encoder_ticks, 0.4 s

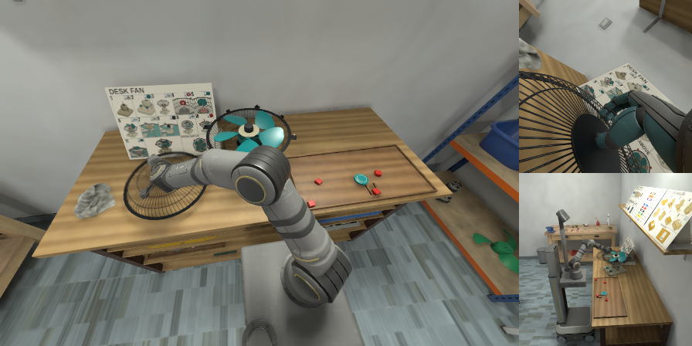R joints -36 36 23 90 -109 30 110, 476 463 91, 38 22 -90, 78 45 44, 33, tips 13 18 105, 20 63 105, 5 63 104. Torso joints 492. Base. Head -9 53. Camera 13 149 606, 60 -9 -79, -15 -99 0
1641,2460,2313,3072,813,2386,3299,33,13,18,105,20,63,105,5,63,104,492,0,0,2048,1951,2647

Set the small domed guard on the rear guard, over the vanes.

1667,2390,2358,3005,1074,2394,3017,18,14,31,101,20,60,105,5,60,104,492,0,0,2048,1951,2647
